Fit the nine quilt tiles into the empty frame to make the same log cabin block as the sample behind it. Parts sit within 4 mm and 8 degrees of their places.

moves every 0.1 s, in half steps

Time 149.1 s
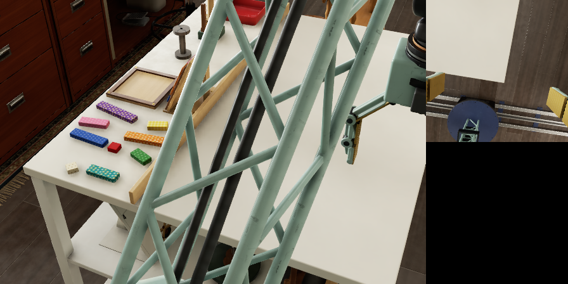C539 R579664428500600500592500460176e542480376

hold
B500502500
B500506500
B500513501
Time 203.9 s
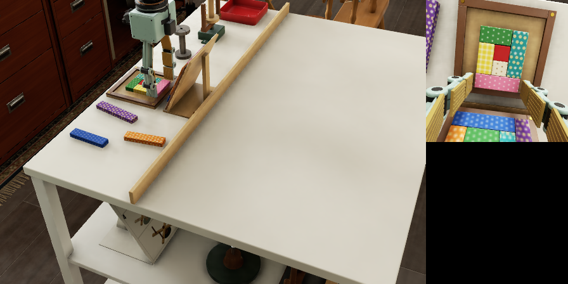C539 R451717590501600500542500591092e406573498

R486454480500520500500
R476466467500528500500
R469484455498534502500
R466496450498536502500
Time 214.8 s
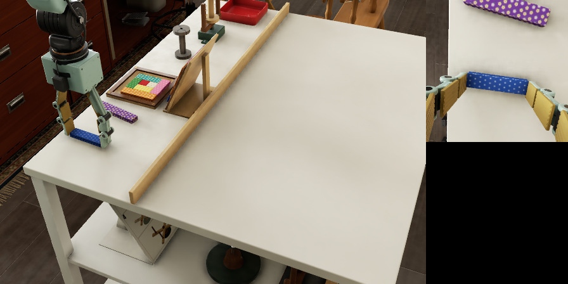C539 R406722534500600500589500454110e386533482

R500468500500502500500
R503450506500512500500
R504446518500522500500
R508460537498530500500
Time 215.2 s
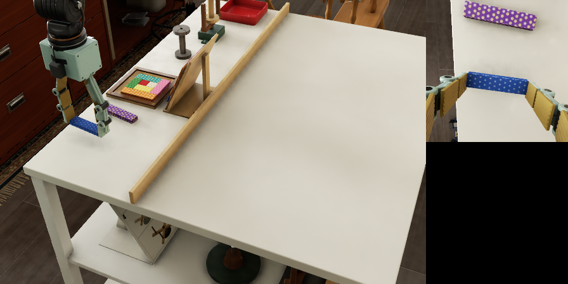C539 R407712536500600500583500445110e385527478

R512474553498536500500
R514492565500540500500
R514494565502540500500
R514496567502538500500
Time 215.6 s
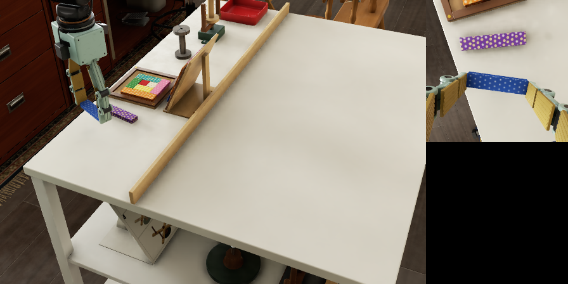C539 R410709549500600498564499423110e384531481

R516498565502538500500
R516500565504540500500
R514500565504540500500
R514500565504540498500
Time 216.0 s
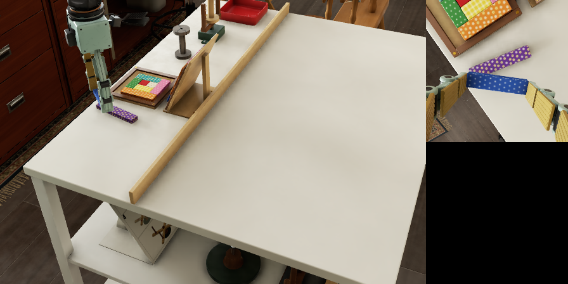C539 R413709562499600499540499408110e386538486

R514500565502538498500
R516500565502538500500
R516502567504538500500
R516504565504540500500
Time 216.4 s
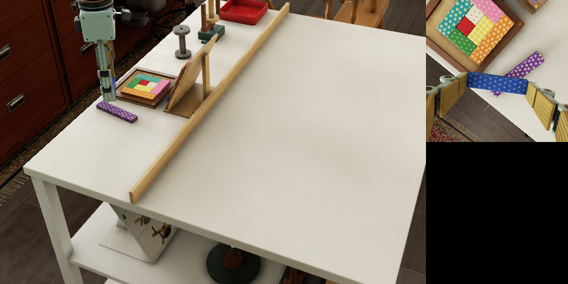C539 R417709576499600498512499401110e387546492

R516502565504540498500
R516504565504538498500
R514504565504538500500
R514508565504540500500
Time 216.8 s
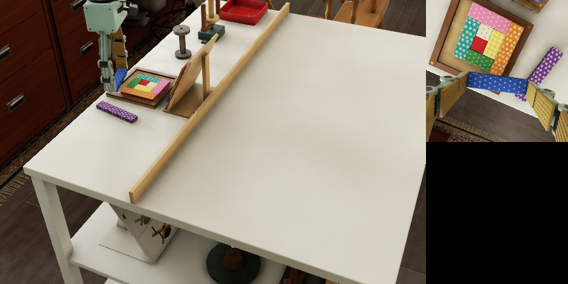C539 R420709589499600499483499401110e388557498

R513512563502538500500
R512518553502534498500
R508522537504526498500
R505520522504518500500
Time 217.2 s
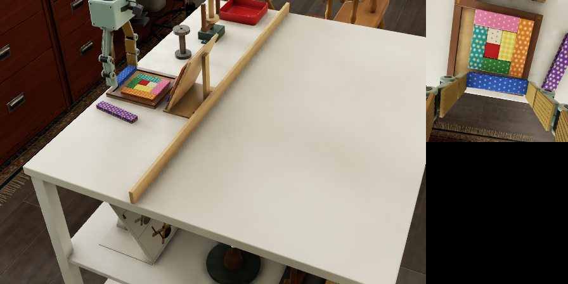C539 R423713599500600499461499408110e389569503

R503514512504510500500
R500508504
R500502500502502500500
hold
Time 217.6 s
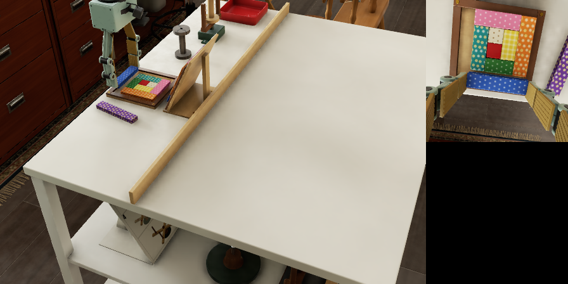C539 R423714600500600500458500409110e389570504

R500500500
hold
R498506500
R498512500
R500516500
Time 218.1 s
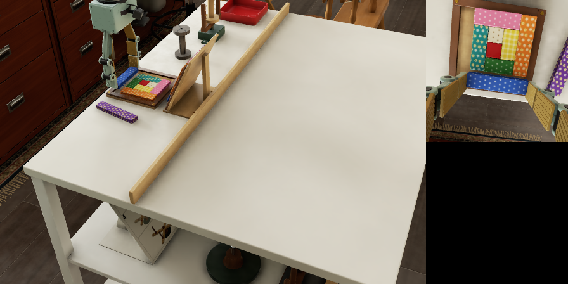C539 R423716600499600500458500409110e389571504

R502512500
R504508500
R504506500
R502508500
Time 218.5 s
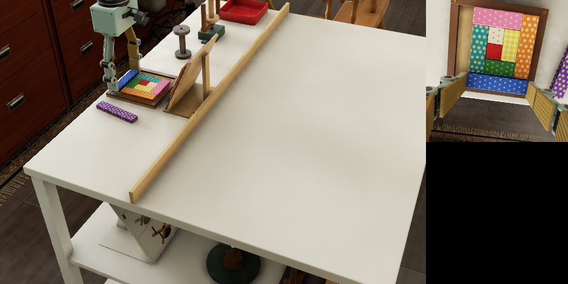C539 R423718600499600500458500409110e390572505

R500510500500500498500
R500510500
R500506500500500500510
R500504500500500500509
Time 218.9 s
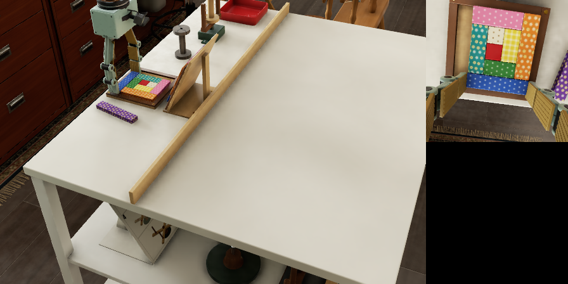C539 R423719600500600500458500409110e390573505

hold
hold
hold
hold
R500484500
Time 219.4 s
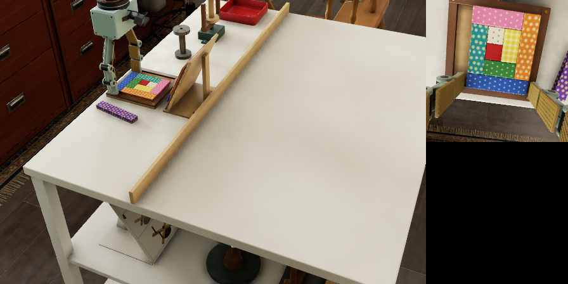C539 R423720600500600500458500409120e390573505

R500468498500498500532
R499458490500488500500
R499462478500476500500
R500476468500466500500
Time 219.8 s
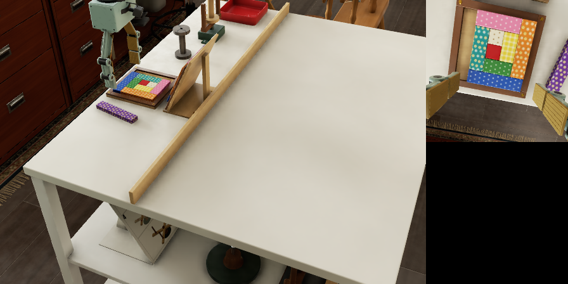C539 R423713598500600500466500406142e389567502

R500486464500462500500
R500496462498462500500
R500498462498462500500
R499498460498460500500
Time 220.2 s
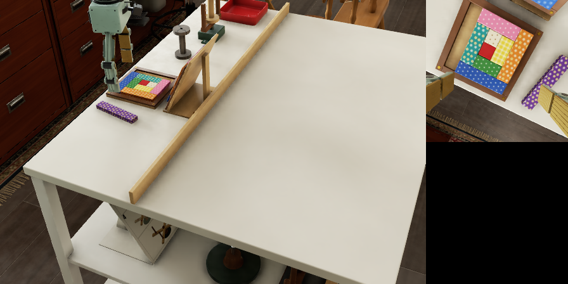C539 R423711590501600501493501400152e389558498

R499500460496460500500
R499498460496460500500
R500500462498462500500
R499500460498462500500
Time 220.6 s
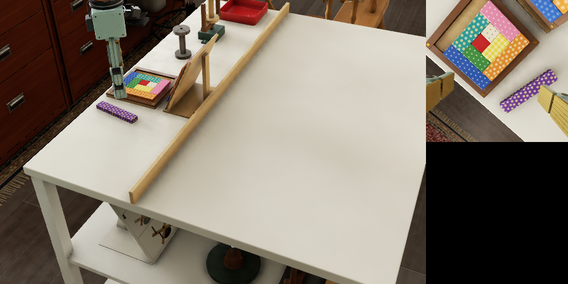C539 R422711582501600501523500403152e389553495

R500502462498462500500
R500506462498460500500
R500506462498460500500
R500506462498462500500
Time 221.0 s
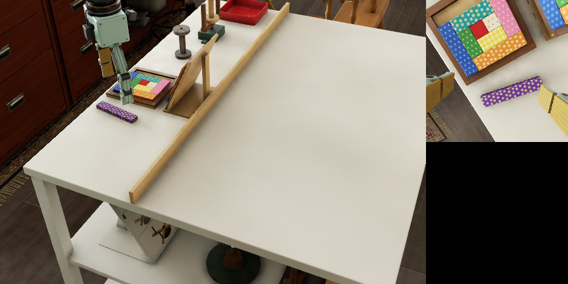C539 R422712574501600501550500413152e390548492

R500512464498462500500
R500522468498462500500
R499528474498462500500
R500528482498466500500
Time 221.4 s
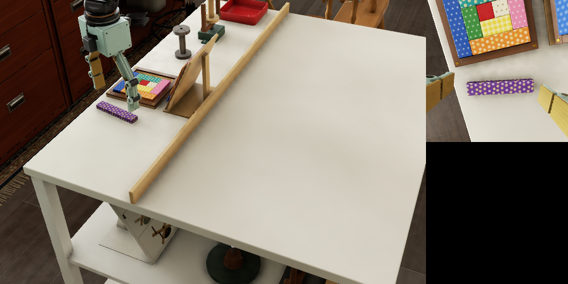C539 R422716567500600501572500431152e391546490

R500524486498472500500
R501516492498482500500
R500510496500490500500
R500504498500496500500
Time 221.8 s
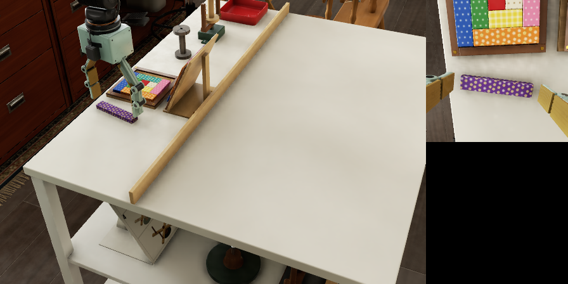C539 R422720565500600500582500443152e392548491

hold
hold
hold
R500510500
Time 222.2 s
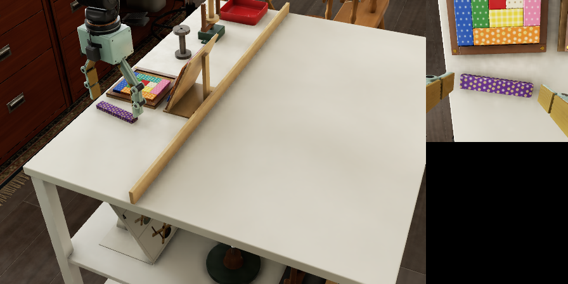C539 R422720565500600500582500443152e392548491

R500520500
R500522502
R500512502500500500483
R500504500
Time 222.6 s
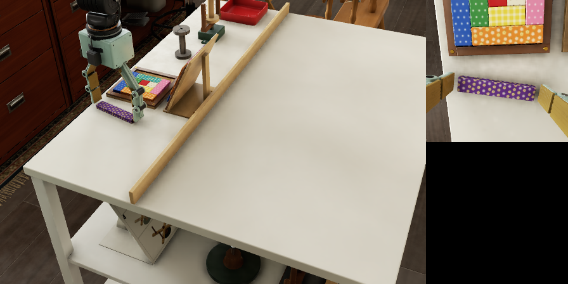C539 R422723565500600500582500443152e392550492

R500504500
hold
hold
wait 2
R500500500500500500494
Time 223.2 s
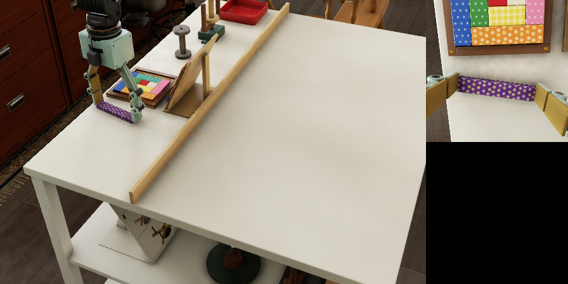C539 R422723565500600500582500443139e392551492

hold
hold
R500486500
R500470500
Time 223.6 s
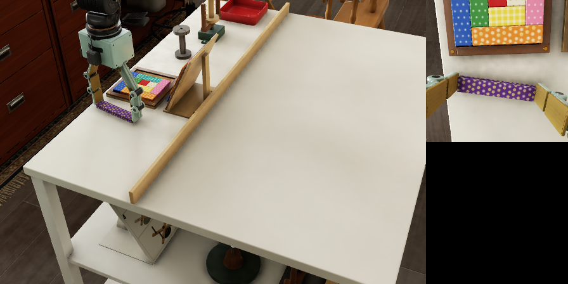C539 R422722565500600500582500443138e392550492

R503450508500498500500
R509442521500496500500
R522454548498494500500
R535472572498494500500
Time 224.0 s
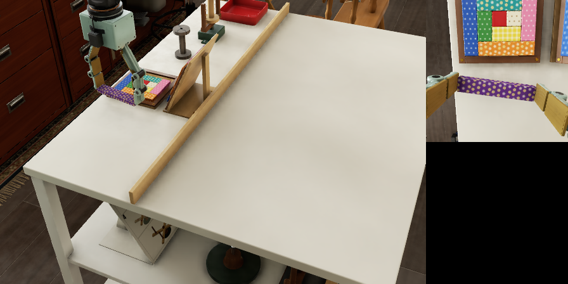C539 R425711572500600500584500446138e392546490

R543492590498492500500
R545498593502492500500
R543502594504490500500
R543504592506490499500
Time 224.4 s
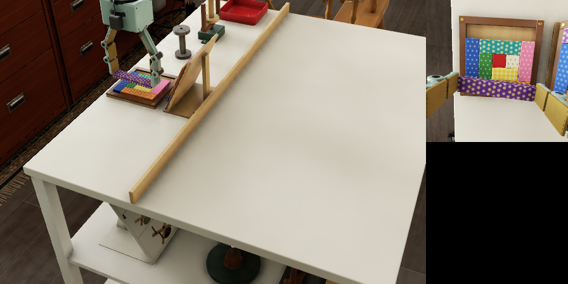C539 R434710590499600497587500451138e396562498

R543508594506492497500
R543512592506492497500
R535522578504492498500
R527528561504494498500
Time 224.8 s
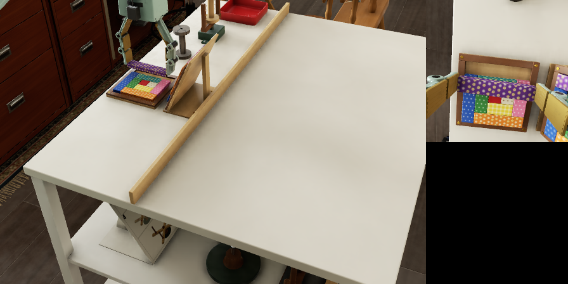C539 R443712607499600497590500456138e400586505

R517526538506496497500
R511520521
R503510508
hold
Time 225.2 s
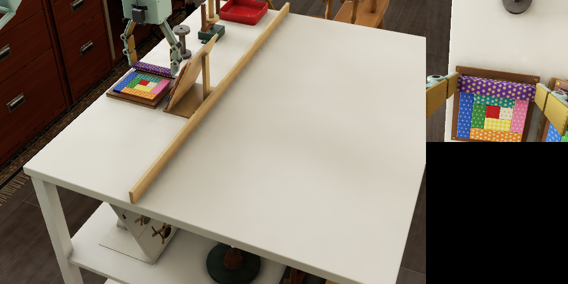C539 R445716611500600500591500458138e401594508

R500502500
hold
R500502500
R500508500
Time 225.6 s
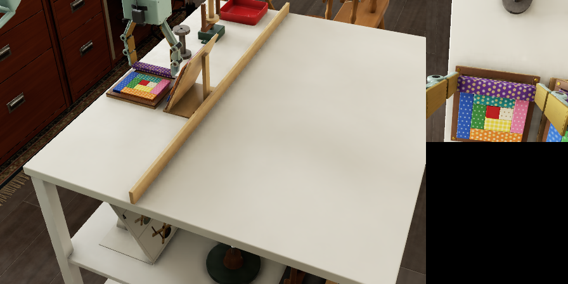C539 R445716611500600500591500458138e401594507

R500514500
R500516498
R500512498
R500508498
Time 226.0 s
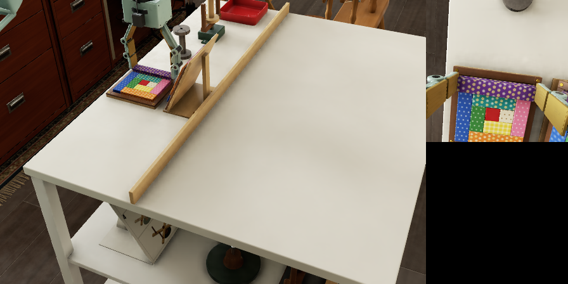C539 R445719610500600500591500458138e401595508

R500508498
R500508498
R500508498
R500510500
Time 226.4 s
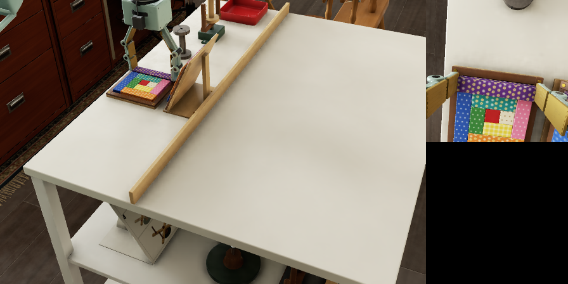C539 R445720610501600500591499458138e401596508

R500510500
hold
hold
hold
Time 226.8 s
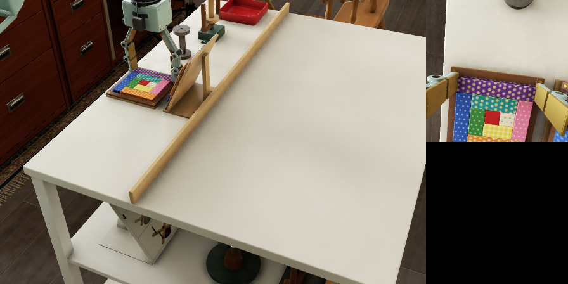C539 R445721610500600500591500458138e401597508

R500500500500500500510
R500500500500500500509
hold
hold
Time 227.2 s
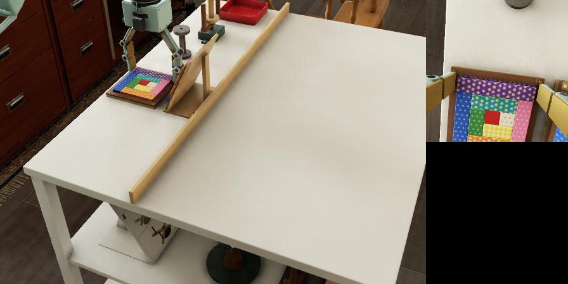C539 R445721610500600500591500458148e401597508

hold
hold
R500494500
R500480500
R500460500
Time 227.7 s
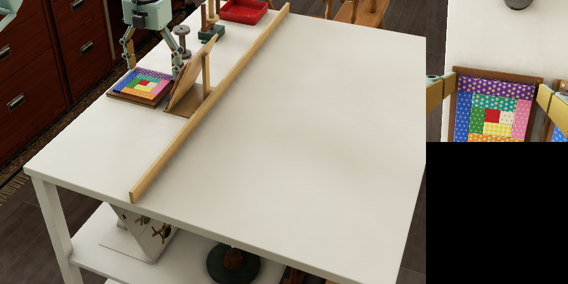C539 R445719610500600500591500458148e401595508

R500442500
R498430496500500500528
R495418491
R491412479
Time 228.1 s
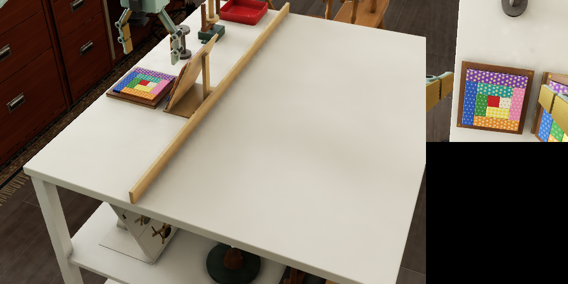C539 R444704609500600501591500458160e400585505

R486418465
R483430458
R483442458
R488458467
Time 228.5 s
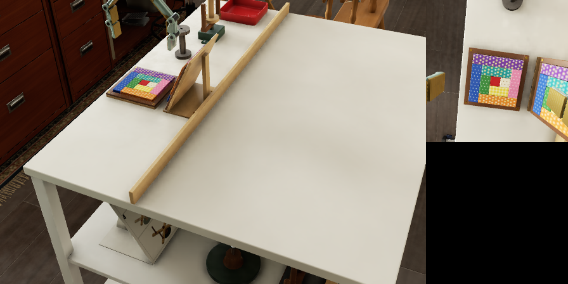C539 R441690601501600502591500458176e397565499

R491474479
R495488491
R497498494
hold
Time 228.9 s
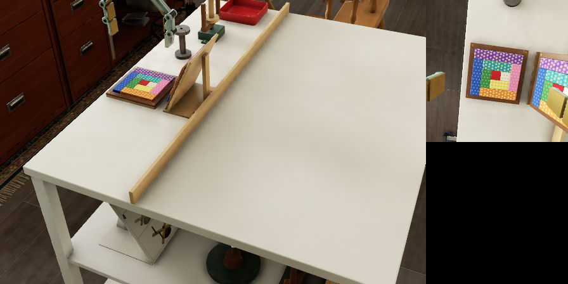C539 R440687599500600501591500458176e396560496

hold
hold
hold
hold
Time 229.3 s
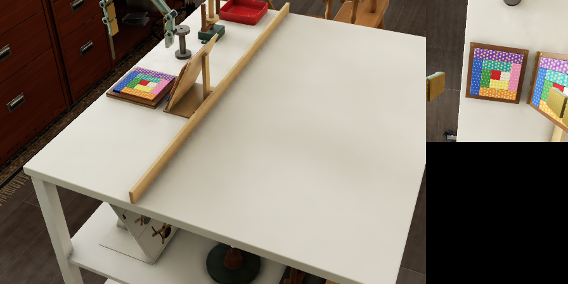C539 R440687599500600500591500458176e396561497

hold
hold
hold
hold
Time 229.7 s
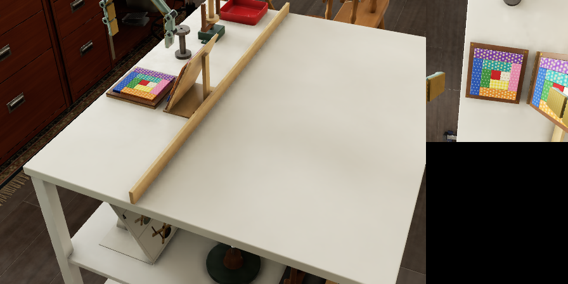C539 R440687599500600500591500458176e396561497

hold
hold
hold
hold
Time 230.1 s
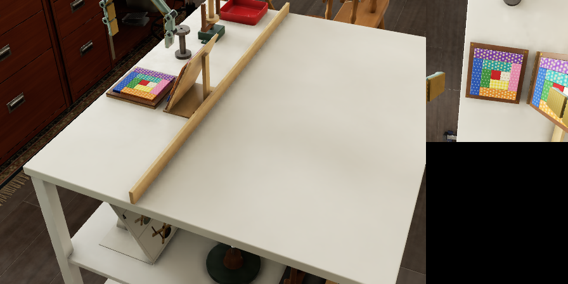C539 R440687599500600500591500458176e396561497

done
